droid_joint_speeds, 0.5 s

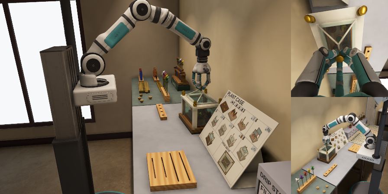R joints -7 40 83 0 57 -111, 675 78 1060, -1 0 -100, -47 88 0, 17, tips 0 -16 146, 16 -5 147, 10 14 146, -9 13 146, -15 -5 146. Torso joints 790. Base. Camera 159 -1136 1430, 14 94 -31, 99 -16 -5

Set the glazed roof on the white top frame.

[0.00, 0.00, 0.00, 0.00, 0.00, 0.00, 0.83, 0.000, -0.061, 0.031, 0.082, -0.026, 0.055, 0.050, 0.069, 0.053, -0.050, 0.069, 0.055, -0.078, -0.025, 0.053, 0.000, 0.000, 0.000, 0.000]
